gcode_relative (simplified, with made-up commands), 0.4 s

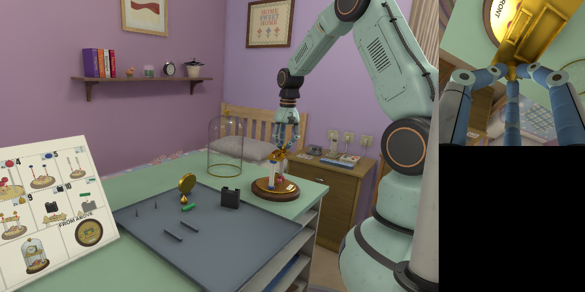R 441 -224 1025, 0 -1 -100, 98 20 0, 14, tips 0 -15 146, 12 8 146, -13 9 146. Base. Camera -68 681 1298, 66 -70 -27, -72 -69 3

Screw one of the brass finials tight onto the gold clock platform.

G91 G1 X0.5 Y-0.5 Z-0.2 A0.1 B0.1 C-47.9 S0.4
M100 (middle) 0.4 -1.5 -1.2
